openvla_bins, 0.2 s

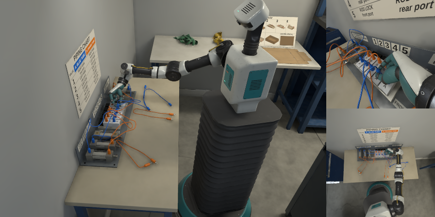R -279 -23 1533, 25 96 -14, -93 20 -30, 2, tips 16 35 124, 16 58 125, 7 45 63, -10 43 56, -22 42 51. Base. Camera 1864, 2 -79 -61

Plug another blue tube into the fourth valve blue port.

128 130 129 128 128 128 0 128 132 126 128 124 126 128 128 128 128 128 128 128 128 128 128 128 128
